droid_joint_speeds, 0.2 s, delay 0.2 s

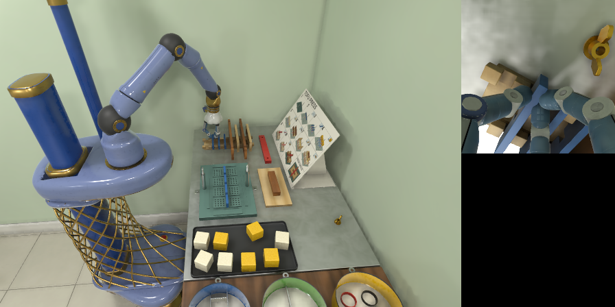R joints -35 48 8 100 -7 35 47, 408 318 35, -5 1 -100, 100 -2 -5, 4, tips 0 -15 146, 7 5 144, -4 5 145. Torso joints 575. Base. Camera 420 -879 817, 5 80 -60, 100 -8 -2

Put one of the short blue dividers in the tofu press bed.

[0.46, -0.32, 0.21, 0.47, -0.29, -0.10, -0.94, 1.00, 0.000, 0.000, 0.000, 0.000, 0.000, 0.000, 0.000, 0.000, 0.000, 0.000, 0.000, 0.000, 0.00]
